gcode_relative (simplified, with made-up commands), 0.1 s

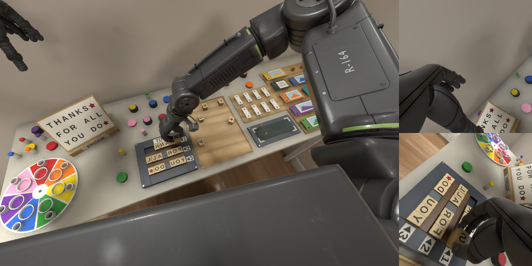R 383 15 89, 0 -24 -97, -3 97 -24, 22, tips 13 22 104, 20 56 105, 5 57 105, -8 35 47, -18 35 43. L 482 261 393, 0 0 -100, -100 0 0, 81, tips 13 10 103, 18 -89 104, 3 -90 105, -11 -90 102, -24 -88 86. Base. Head -13 61. Camera 117 -12 586, 47 -11 -88, -22 -98 0

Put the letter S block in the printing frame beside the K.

T1 G91 G1 X0.3 Y9.8 Z-0.4 A1.4 B-0.3 C-8.4 S6.6
